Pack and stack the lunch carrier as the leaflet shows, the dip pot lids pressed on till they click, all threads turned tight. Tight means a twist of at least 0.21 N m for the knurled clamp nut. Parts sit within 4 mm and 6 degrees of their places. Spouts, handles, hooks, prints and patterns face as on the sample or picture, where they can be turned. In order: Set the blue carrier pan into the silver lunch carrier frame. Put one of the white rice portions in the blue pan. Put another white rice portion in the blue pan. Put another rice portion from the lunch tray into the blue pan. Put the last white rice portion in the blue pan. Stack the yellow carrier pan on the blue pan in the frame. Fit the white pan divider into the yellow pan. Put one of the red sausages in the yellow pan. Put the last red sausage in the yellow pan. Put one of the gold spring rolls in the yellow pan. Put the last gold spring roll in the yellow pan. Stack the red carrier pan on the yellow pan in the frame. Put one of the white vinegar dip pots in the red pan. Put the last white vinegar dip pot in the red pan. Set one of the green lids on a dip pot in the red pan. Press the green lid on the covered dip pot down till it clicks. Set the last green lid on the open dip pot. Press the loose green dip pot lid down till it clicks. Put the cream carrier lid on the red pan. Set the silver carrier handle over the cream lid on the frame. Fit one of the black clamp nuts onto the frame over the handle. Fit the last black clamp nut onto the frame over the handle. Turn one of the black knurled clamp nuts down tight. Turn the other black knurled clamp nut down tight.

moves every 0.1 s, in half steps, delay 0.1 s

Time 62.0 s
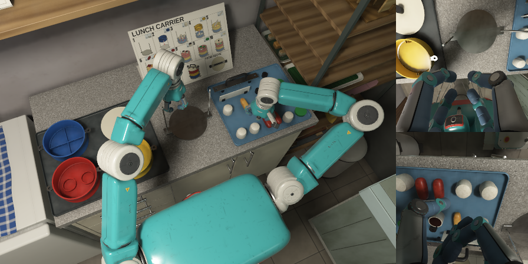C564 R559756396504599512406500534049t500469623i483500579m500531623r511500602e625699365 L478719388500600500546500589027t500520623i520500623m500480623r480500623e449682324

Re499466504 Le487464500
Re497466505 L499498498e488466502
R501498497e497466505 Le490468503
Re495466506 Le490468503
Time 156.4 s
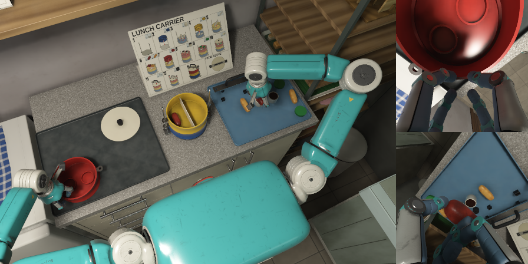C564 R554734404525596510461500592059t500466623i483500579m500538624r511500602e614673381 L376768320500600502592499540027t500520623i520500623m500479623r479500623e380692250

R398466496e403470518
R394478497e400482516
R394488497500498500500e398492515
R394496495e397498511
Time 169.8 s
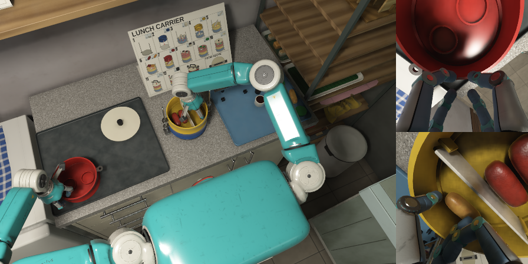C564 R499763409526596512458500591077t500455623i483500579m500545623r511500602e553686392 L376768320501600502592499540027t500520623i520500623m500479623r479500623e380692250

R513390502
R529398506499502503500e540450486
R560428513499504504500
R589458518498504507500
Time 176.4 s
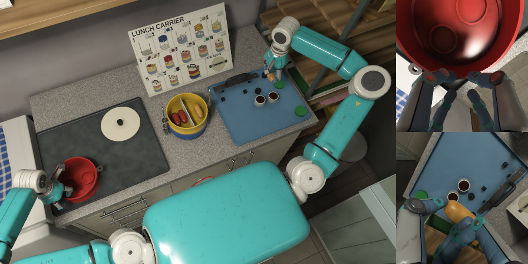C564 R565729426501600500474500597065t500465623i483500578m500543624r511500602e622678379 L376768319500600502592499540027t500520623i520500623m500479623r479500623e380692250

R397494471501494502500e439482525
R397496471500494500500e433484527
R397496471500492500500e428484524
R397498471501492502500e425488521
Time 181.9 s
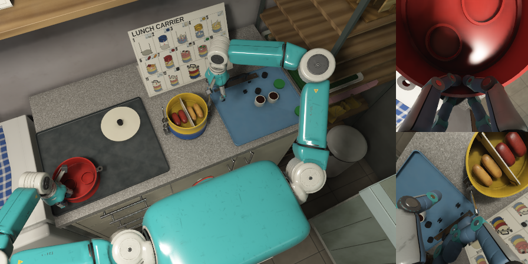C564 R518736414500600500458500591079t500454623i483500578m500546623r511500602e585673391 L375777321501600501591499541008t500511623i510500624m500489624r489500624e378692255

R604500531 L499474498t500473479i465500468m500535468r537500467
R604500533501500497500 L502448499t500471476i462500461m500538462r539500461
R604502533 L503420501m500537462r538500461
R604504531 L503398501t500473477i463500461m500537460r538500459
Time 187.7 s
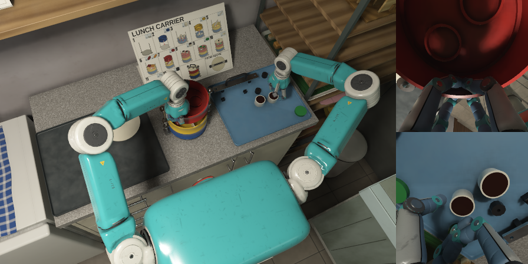C564 R582772435503600501458500591065t500463623i483500578m500542623r511500602e625692383 L482741387502600502592498540001t500507621i507500622m500491622r492500622e432671335

Rm500496500
Rm500496500 Lt499474478i461499454m499540451r541499452
Lt499474478i461499454m499540451r541499452
Rm500496501 Lt499474478i461499454m499540451r541499452
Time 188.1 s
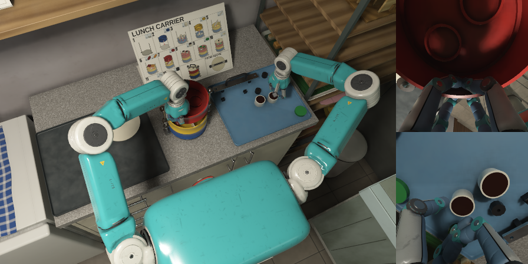C564 R582772435503600501458500591057t500467623i483500578m500537623r511500602e625692383 L481741387502600502592498540002t500507621i507500622m500491622r492500622e432671335

Rm500496500 Lt499474478i461499454m499540451r541499452
Rm500496500 Lt499474478i461499453m499540450r541499451
Lt499474478i461499453m499540450r541499451
R501498497 L501498497t499474478i461499453m499540450r541499451
R501510497 L501512497t499474478i461499453m499540450r541499451
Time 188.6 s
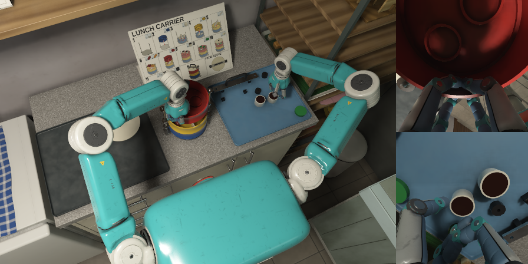C564 R582772435503600501458500591052t500467623i483500578m500532623r511500602e625692383 L481741387502600502592498540002t500507621i507500622m500491622r492500622e432671335

R501522496 L501528497t499474478i461499453m499540450r541499451
R499530498 L499536498t499474478i461499453m499540450r541499451
R499532498 L499534498t499474478i461499453m499540450r541499451
R501526497 L499524498t499474478i461499453m499540450r541499451
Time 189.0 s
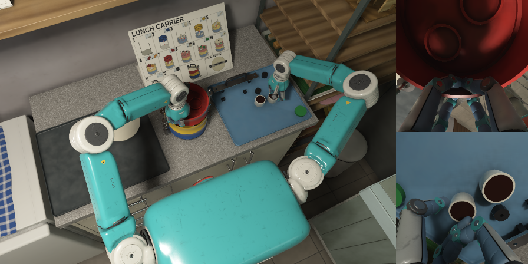C564 R582776435504600501458500591052t500467623i483500578m500532623r511500602e625693384 L482747387502600502592497540001t500507621i507500622m500491622r492500622e431674337

R501518497 L501514497t499474479i461499453m499540450r541499451
L501510497t499474478i461499453m499540450r541499451
L501508497t499474478i461499453m499540450r541499451
Lt499474478i461499453m499540450r541499451
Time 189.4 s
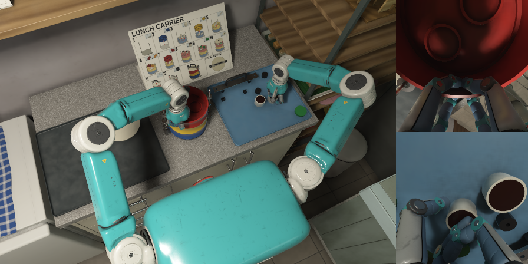C564 R582781435503600501458500591052t500467623i483500578m500532623r511500602e624695385 L482751387502600502592498540002t500507621i507500622m500491622r492500622e431676338

Lt499474479i461499454m499540450r541499451
Lt499474479i461499454m499540450r541499451
Lt499474479i461499454m499540450r541499451
Lt499474479i461499454m499540450r541499451
Rt500506500m500497501 Lt499474479i461499454m499540450r541499451
Rm500498501 Lt499474479i461499454m499540450r541499451
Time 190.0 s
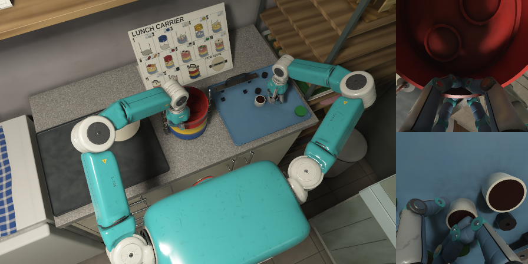C564 R582781435503600501458500591052t500467623i483500578m500532623r511500602e624695385 L482752387502600503592497540002t500507621i507500622m500491622r492500622e432676338

Rt500505500m500498501 Lt499474479i461499454m499540450r541499451
Rm500498501 Lt499474479i461499454m499540450r541499451
Rm500498501 Lt499474479i461499454m499540450r541499451
Rm500498501 Lt499474479i461499454m499540450r541499451
Rm500497501 Lt499474479i461499454m499540450r541499451
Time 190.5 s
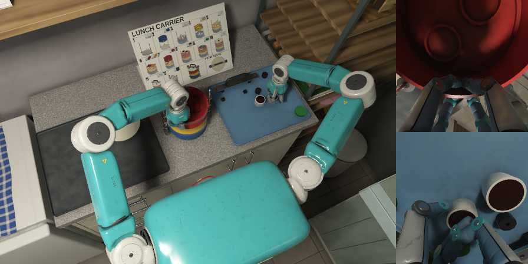C564 R582781435503600501458500591043t500473623i483500578m500529625r511500602e624695385 L482752387502600503592497540002t500507621i507500622m500491622r492500622e432676338

Rm500496500 Lt499474479i461499454m499540450r541499451
Rt500502499m500496499 Lt499474479i461499453m499540449r541499450
Rt500503499m500494499 Lt499474479i461499453m499540449r541499450
Rm500495499 Lt499474479i461499453m499540449r541499450
Rt500504498 Lt499474479i461499453m499540449r541499450
Rt500505498 Lt499474479i461499453m498540449r541499450
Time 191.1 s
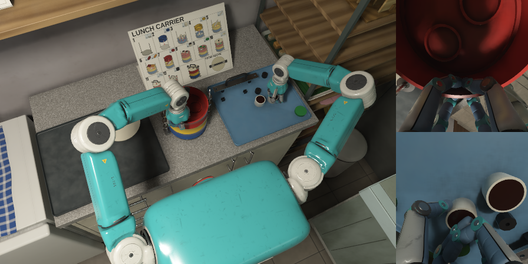C564 R582781435503600501458500591041t500473623i483500578m500527626r511500602e624695385 L482752387502600503592497540002t500507621i507500622m500491622r492500622e432676338

R500494500t500506498 L499502498500500500500t499480485i467499467m498535464r536499465
R500474500t500506498 Lt500493496i486499492m499515491r515499491
R499446498 L499500498t500501500i501500500m500499500r499500500
R497418497 Lt500502500i502500500m500498500r498500500
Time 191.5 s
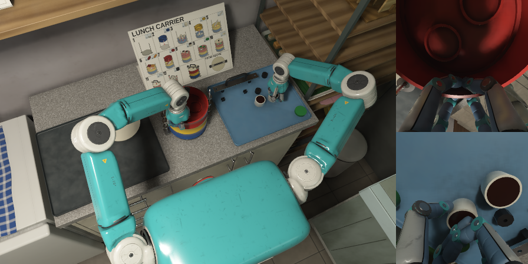C564 R582777435503600502458500591040t500475622i483500578m500528626r511500602e625694385 L482752387501600502592498540003t500508622i508500622m500491622r492500623e432676338

R492400496e505464482 L501500497t500503500i503500500m500497500r497500500
R486390494e501462483 Lt500504500i504500500m500496500r496500500
R476392491e498468486 L499496498t500512501i513500500m500489500r488500500
R467396487e489470493 L499476498t500514501i515500500m500488500r488500500
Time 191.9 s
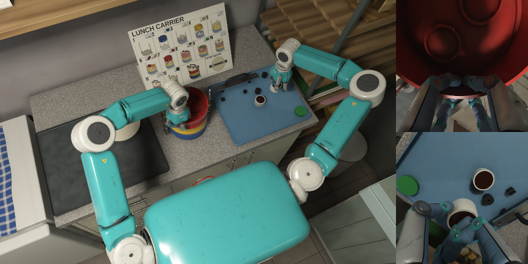C564 R580756434503600502458500591040t500475622i483500578m500528626r511500602e626688381 L482752387502600502592498540011t500512622i512500622m500487623r487500623e432676338

R455402485e479468500 L502448499t500509500i510500500m500492500r492500500
R440410481e470466505 L498420501t500503501i504500501
R428422478e461468510 L488406502m500499501
R416436474e454470514 L463414507t500499500
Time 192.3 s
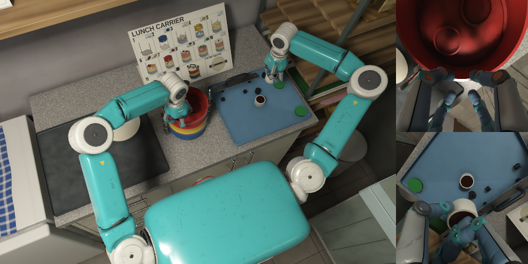C564 R569736431504600502458500591040t500475622i483500578m500528626r511500602e622681380 L481740387502600503592498540032t500523623i523500623m500478623r478500623e431672336

R409450470e447472517 L433436514t500499500
R403464469501500502500e441474518 L412462519
R400476468e434478518 L402486520498498501500
R398484467e428480518 L398496523
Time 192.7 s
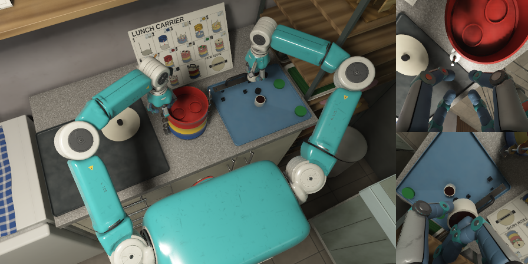C564 R548726424503600502458500591040t500475622i483500578m500528626r511500602e611674384 L465728390502600502591498540031t500522623i523500623m500477623r478500623e425669331

R398492467e424484517 L398498523
R398496467e419488517 L398502523
R398498467e416490512 L400510523499500503500
R398496467e413492508 L404524521
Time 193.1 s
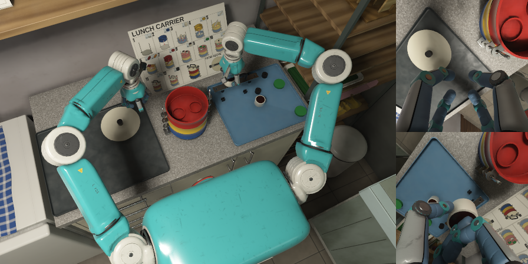C564 R526725417503600502458500591040t500475622i483500578m500528626r511500602e594670388 L443729396501600501591498541031t500522623i523500623m500477623r478500623e416673328

R398498467e411498504 L410542520
R400510468e410504501 L424560517
R409526470e416512501 L437574513
R437554478e442522508 L453586510
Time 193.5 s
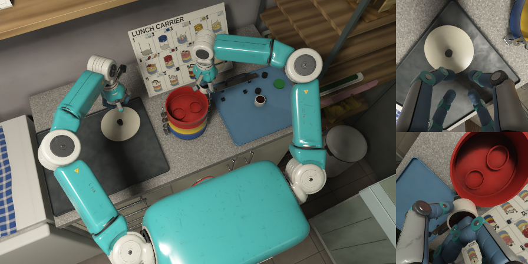C564 R503727410504600502458500591040t500475622i483500578m500528626r511500602e574670389 L424741400501600500591499541031t500522623i523500623m500477623r478500623e410681329

R465578488e464532513 L467594508
R486572496 L482598503
R497548497 L490592501
R501524496 L497570499
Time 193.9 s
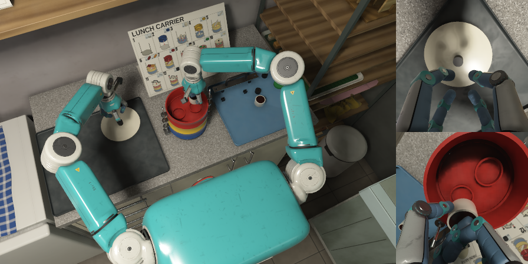C564 R496742408503600501458500591040t500475622i483500578m500528626r511500602e565676391 L417762402500600500591500541031t500522623i523500623m500477623r478500623e406691331

R503508497 L501546497
R502500499 L502522499e504508505
R502498499 L501508497
L501500497
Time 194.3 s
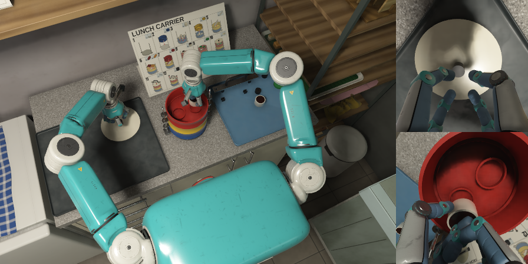C564 R496745408503600502458500591040t500475622i483500578m500528626r511500602e565677392 L417772402500600501591500541031t500522623i523500623m500477623r478500623e405697333

hold
hold
hold
R503510497
R505524494
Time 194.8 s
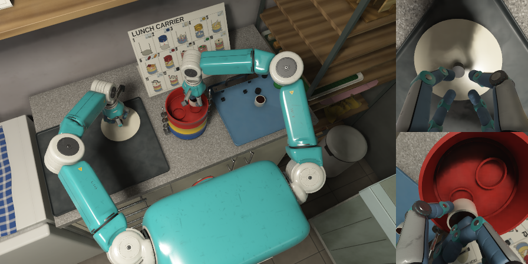C564 R496745408503600502458500591040t500475622i483500578m500528626r511500602e565677392 L417772402500600501591500541031t500522623i523500623m500477623r478500623e405697333

R505530496
R501528497 L500496500
R499520498
R499512498
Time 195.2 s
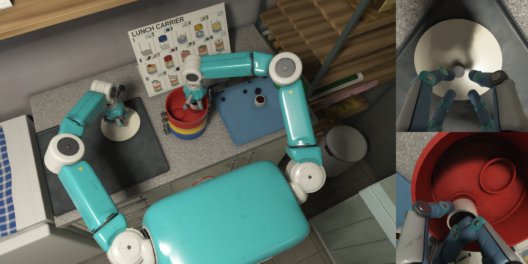C564 R497751408503600502458500591040t500475622i483500578m500528626r511500602e565680393 L417772402500600501591500541031t500522623i523500623m500477623r478500623e406697333

R501510497
R501508497
R501504497
hold
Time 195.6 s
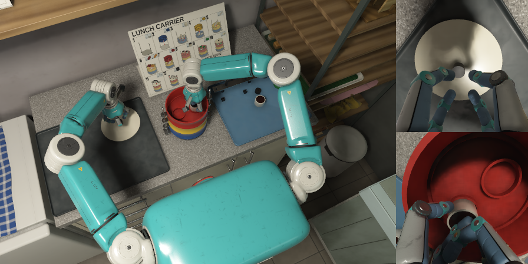C564 R497754407503600502458500591040t500475622i483500578m500528626r511500602e564681394 L417772402500600501591500541031t500522623i523500623m500477623r478500623e406697333

hold
hold
Rt500495500m500503500
hold
Rm500503500
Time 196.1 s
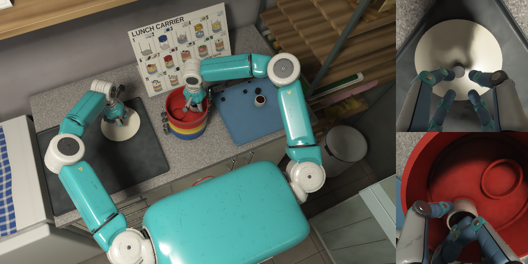C564 R497755407503600502458500591041t500475622i483500578m500529626r511500602e564681394 L417772402500600501591500541031t500522623i523500623m500477623r478500623e406697333

Rt500496500m500502499
Rm500502499
Rt500497501m500502500
Rm500502500
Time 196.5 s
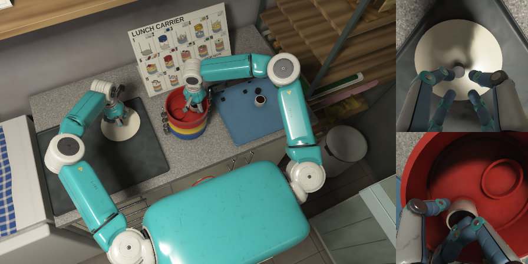C564 R497755407503600502458500591050t500469622i483500578m500532625r511500602e564682394 L417772402500600501591500541031t500522623i523500623m500477623r478500623e406697333

Rm500501500
Rm500501499
Rm500501499
hold
Rm500500499
R502494499m500499499
R502474499m500498499e500484494
R502448499
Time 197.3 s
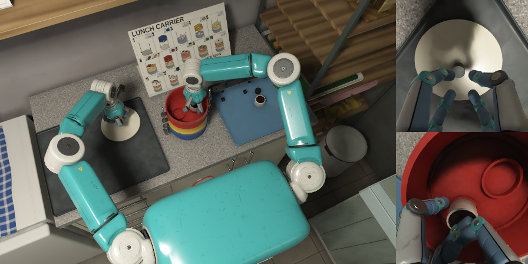C564 R497754408503600501458500591052t500467623i483500578m500533624r511500602e564681394 L417772402500600501591500541031t500522623i523500623m500477623r478500623e406697333

R508422500
R522410504
R552426513
R580452523498500501500e574478494
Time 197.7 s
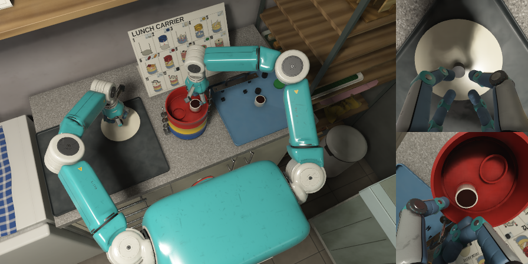C564 R500738409503600502458500591052t500467623i483500578m500532623r511500602e568675391 L417772402500600501591500541031t500522623i523500623m500477623r478500623e406697333

R597476529
R599490528
R601498529500500500500
R601500529499500503500e587508490
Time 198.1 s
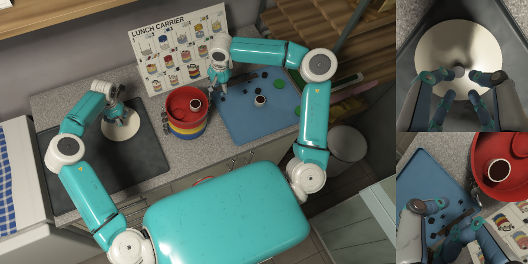C564 R521733415502600501458500591051t500467623i483500578m500532623r511500602e586672390 L417772402500600501591500541031t500522623i523500623m500477623r478500623e406697333

R601502529e583510485
R601506529e576514483
R599516528
R594526527500500500500
